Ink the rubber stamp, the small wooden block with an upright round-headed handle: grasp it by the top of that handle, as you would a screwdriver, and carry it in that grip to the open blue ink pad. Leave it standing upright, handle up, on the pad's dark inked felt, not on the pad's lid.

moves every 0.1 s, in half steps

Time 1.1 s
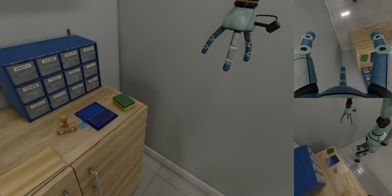C535 R569546378501600499402500482142t500418647i571541647m429541647e599452303

Rt500501500i499500500m501500500
R477504496500504503500t500512500i490494500m510494500
R441512489502508504500
R412520482500510506500t500511499i491495499m509495499
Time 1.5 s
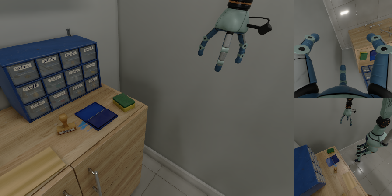C535 R560548377499600500401499486126t500429647i561535647m439535647e598453304

R399522482500512506500t500507499i491495499m509495499
R398522480501514508500t500506500i490495500m510495500
R398522480501514508500t500505500i490494500m510494500
R398524480501512508500t500506500i489494500m511494500
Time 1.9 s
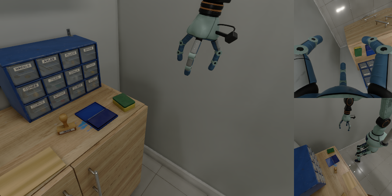C535 R538552372494600501400495496105t500436647i551530647m449530647e591455307

R398524480501512508500t500507500i490494500m510494500
R399524479501514508500t500508500i490494500m510494500
R398526480502514510500t500508500i490494500m510494500
R401526480502512510500t500508500i490494500m510494500
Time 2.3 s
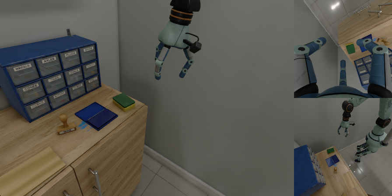C535 R516558368489599503401489506080t500446646i539523647m461523647e581459311

R399526482501512508500t500509500i490494500m510494500
R399526482501512508500t500509500i490494500m510494500
R398530480501514508500t500512500i490494500m510494500
R401530480502514510500t500512500i495497500m504497500
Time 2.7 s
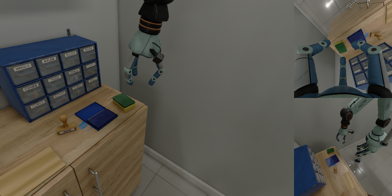C535 R494564364485599505402484516055t500458647i528516647m472516647e569466313

R401530480502512510500t500512500i496498500m504497500
R401530480501512508500t500511500i498499500
R402532482501512508500t500502499i494497498m506497498
R401534483502514510500t500505500i499499500m501500500
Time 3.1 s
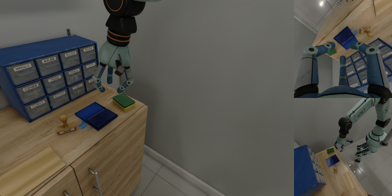C535 R472571359480598507405479525042t500468646i524514646m476513646e556475314

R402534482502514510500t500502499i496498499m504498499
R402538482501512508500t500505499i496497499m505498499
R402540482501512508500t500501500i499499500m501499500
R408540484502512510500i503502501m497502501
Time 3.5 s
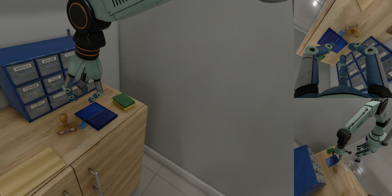C535 R451579355476597510410474534035t500472646i521512646m479512646e542489314

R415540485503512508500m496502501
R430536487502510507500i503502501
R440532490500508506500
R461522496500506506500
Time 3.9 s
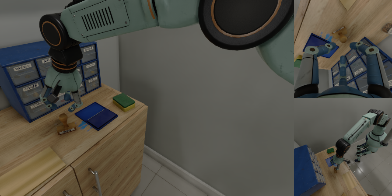C535 R436586352473596512413470540041t500471646i525514647m476514646e532504312

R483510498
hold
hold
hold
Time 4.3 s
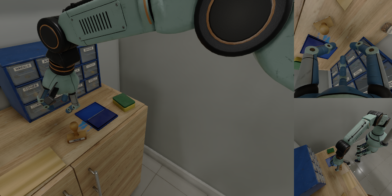C535 R435587352472595513414469540041t500471646i525514647m476514646e531507312

R505500497
R526500483
R547502467500498500500
R555500461
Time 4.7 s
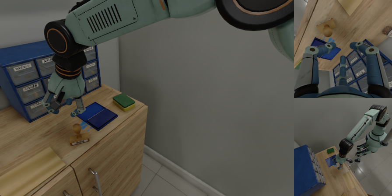C535 R442587347471595513414469539041t500471646i525514647m476514646e534498311

R549500465
R529502482
hold
hold
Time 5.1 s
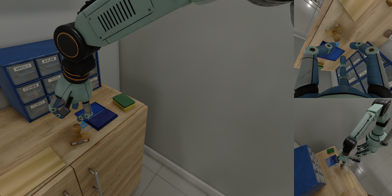C535 R447587344472595513414469539041t500471646i525514647m476514646e539490309

R500500500
R503498497
R516498487500498500500
R528496477
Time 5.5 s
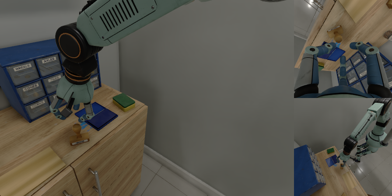C535 R449587342472595512413469539041t500471646i525514647m476514646e540488309

R523496483
hold
R500502500
hold
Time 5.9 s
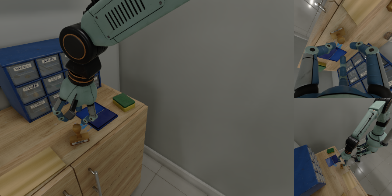C535 R451587341472595512413469539041t500471646i525514647m476514646e542485308

R500504500
R496528502
R493554505
R490560505
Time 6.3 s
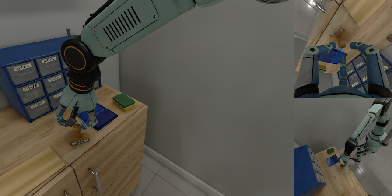C535 R450594341472595512413469539041t500471646i525514647m476514646e539489309

R492548503
R493534505
R495522503
R497512500
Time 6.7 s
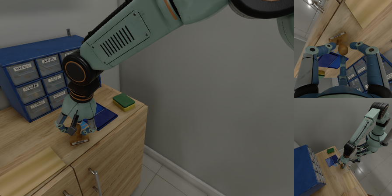C535 R449601342472595512413469539041t500471646i525514647m476514646e536494310

hold
hold
hold
Rt500504500i496497500m504498500
hold
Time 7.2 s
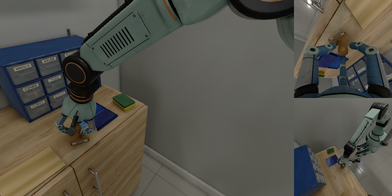C535 R449601342472595512413469539038t500473646i523513647m477513646e536495310

Rt500504500i495497500m504498500
Rt500504500i495497500m504498500
Rt500504500i495498500m504498500
Rt500504500i495498500m504498500
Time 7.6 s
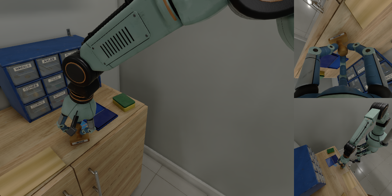C535 R449601342472595512413469539027t500478646i518510647m481511647e536495310

Rt500504500i495497499m504498500
Rt500504500i499500499m500499500
Rt500502499i495497498m504498498
Rt500503498i493496497m506496497
R500498500
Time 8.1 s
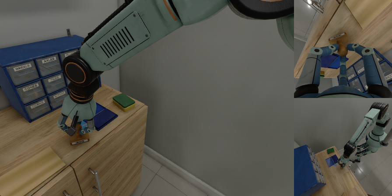C535 R449601342472595512413469539024t500479646i517510647m482510646e536495310

R500488500i494496497
R500476500m506498498
R500466500i495497498
R500460500
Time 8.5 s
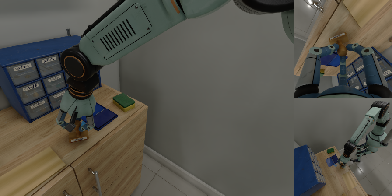C535 R449597342472595512413469539024t500479646i516509646m482510646e537492309

R500472500
hold
hold
hold
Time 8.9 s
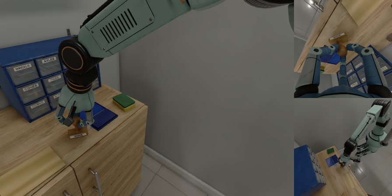C535 R449593342472595512413469539024t500479646i516509647m483510646e538491309

R512496526501488498500
R524490552500476497500
R532488573500468497500
R534492580500464497500
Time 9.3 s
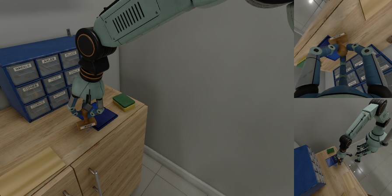C535 R454591354471596507407471522024t500479646i516509647m483510646e541491314

R534498580500462497500
R534504577501464496500
R529516565501468496500
R520526547501476498500
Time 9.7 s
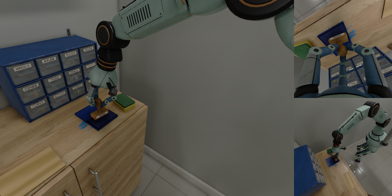C535 R461594368473596500404473497024t500479646i516509647m483510646e544497324

R512532526501484498500
R505530510
R500522503
R500514500
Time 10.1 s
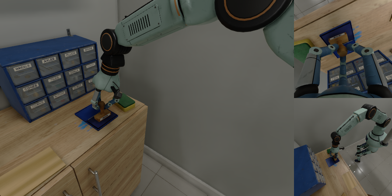C535 R462599371474596499404474493023t500479646i516509647m483510646e543502327

R500506500
Rm504497498
hold
hold
Rt500501500i498499499m501498499
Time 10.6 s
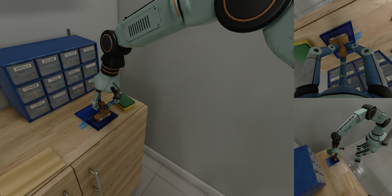C535 R462600371474596499404474493022t500480646i516509647m484510646e543502327

Rt500501500i501500500m500501500
Rt500498500i502501500m498501500
Rt500496500i504502500m497503500
Rt500488500i512507500m490506500
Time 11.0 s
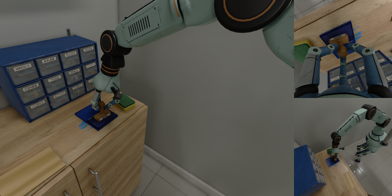C535 R462600371474596499404474493028t500477646i518510647m482512646e543502327

Rt500486500i514508500m487507500
Rt500490501
Ri506503500
Ri502501500
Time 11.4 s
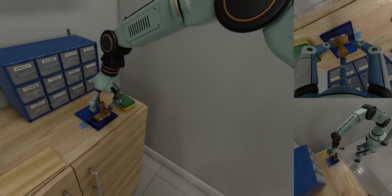C535 R462600371474596499404474493055t500465647i531517647m470518646e543502327

hold
R503494500
R506480500
R510462501
R514444502
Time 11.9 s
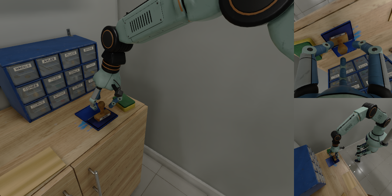C535 R463595371474596499404474493055t500465647i531517647m469518646e545499326

R517430502
R518424500
R518426500
R516436500
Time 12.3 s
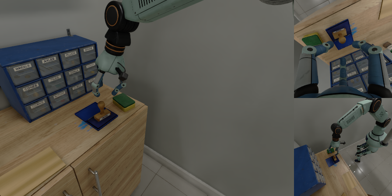C535 R467580371473596499404473493055t500465647i531517647m469518646e550489324

R510456501
R504480501
hold
hold
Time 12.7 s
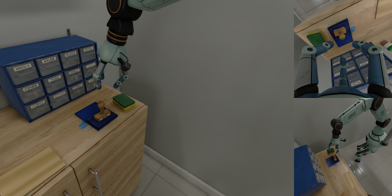C535 R468574371474596499404474493055t500465647i531517647m469518646e552486323

hold
hold
hold
hold
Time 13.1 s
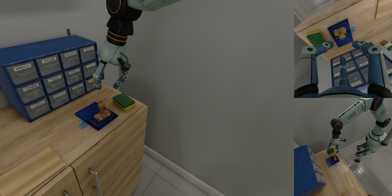C535 R468574371474596499404474493055t500465647i531517647m469518646e552486323

hold
hold
hold
hold
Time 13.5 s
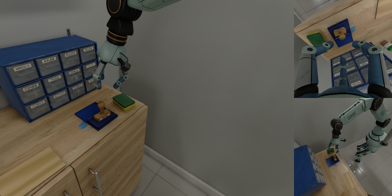C535 R468574371474596499404474493055t500465647i531517647m469518646e552486323

done
